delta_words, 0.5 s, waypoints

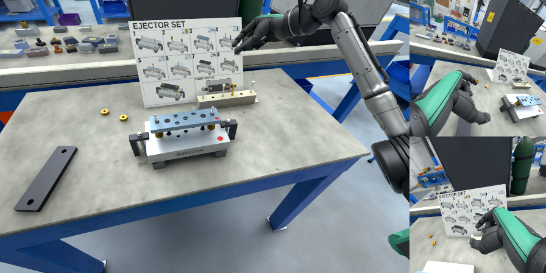R 101 212 552, -75 66 -5, -6 1 100, 15, tips 15 25 125, 15 68 125, 6 43 75, -10 40 66, -22 39 59. L -433 246 272, 79 54 28, 33 0 -94, 54, tips 15 0 124, 15 -93 126, 6 -44 74, -10 -40 66, -22 -39 60. Base. Head -15 39. Camera 478, 3 73 68, 100 -4 0

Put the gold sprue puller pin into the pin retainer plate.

R right 49 down 73 away 71 cw 25 open 1t500500500i500500500m500500500r500500500l500500500 L right 0 open 1t500500500i500500500m500500500r500500500l500500500 B500500500 E500499
